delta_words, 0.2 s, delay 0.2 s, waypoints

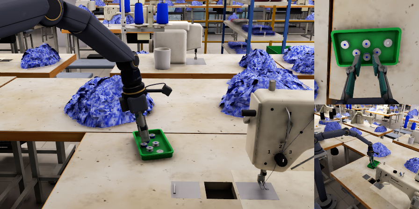R -42 417 885, 17 98 4, 21 0 -98, 28. Camera 462, 0 34 94, 100 1 0

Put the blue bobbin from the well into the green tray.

R up 66 tipaway 0 open 29
